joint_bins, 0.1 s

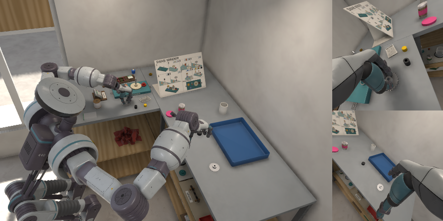R joints 36 109 20 108 99 -67 25, 661 -496 315, 0 0 -100, 100 0 0, 119, tips 21 -14 152, 30 130 154, 6 130 155. L joints 124 70 -89 122 56 -69 62, 714 303 24, -1 0 -100, -100 -6 1, 16, tips 21 -33 153, 34 -69 155, 9 -70 154. Torso joints 264. Base. Camera -129 -1147 1387, 49 57 -66, 78 -63 4

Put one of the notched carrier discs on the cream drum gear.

128 128 128 128 128 128 128 255 128 128 128 128 128 128 128 128 128 128 128 128 128 128 128 128 1 128 128 128 128 128 128 128 128 128 128 128 128 128
